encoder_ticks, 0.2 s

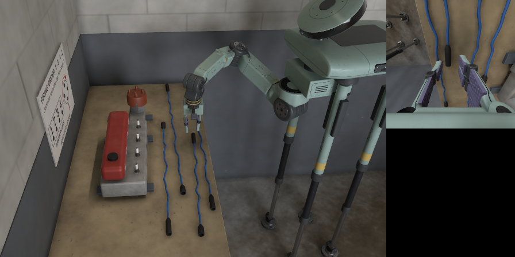R joints 71 109 -80 116 -73 97 -30, 636 -102 89, -3 -13 -99, 97 -23 0, 36. Torso joints 580. Base. Camera 1009 1198 1091, -22 -77 -60, -96 27 2
2850,3283,1132,3364,1214,3152,1703,36,580,0,0,2048

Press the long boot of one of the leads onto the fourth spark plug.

2851,3280,1128,3367,1210,3149,1704,28,580,0,0,2048
